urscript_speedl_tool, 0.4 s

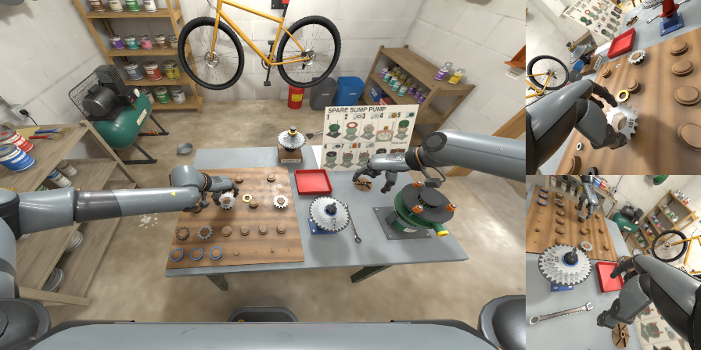R 357 498 377, 1 100 0, -80 1 61, 50, tips 16 1 124, 28 91 125, 6 44 75, -13 40 66. L -145 635 406, 0 100 1, -76 0 -65, 36, tips 15 -10 124, 27 -80 125, 6 -45 64, -14 -43 57. Base. Head 0 50. Camera 705, 0 77 64, 100 0 0

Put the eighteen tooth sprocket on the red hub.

speedl(in_tool([0.000, 0.000, 0.000, 0.00, 0.00, 0.00]), a=5) # right
rq_move(123) # right
set_thumb([0.000, 0.000, 0.000]) # right
set_index([0.000, 0.000, 0.000]) # right
set_middle([0.000, 0.000, 0.000]) # right
set_ring([0.000, 0.000, 0.000]) # right
speedl(in_tool([0.102, -0.076, -0.085, 0.06, -0.01, 0.00]), a=5) # left
rq_move(200) # left
set_thumb([0.000, 0.000, 0.000]) # left
set_index([0.000, 0.000, 0.000]) # left
set_middle([0.000, 0.000, 0.000]) # left
set_ring([0.000, 0.000, 0.000]) # left
set_base([0.000, 0.000, 0.000])
set_head([0.00, 0.00])
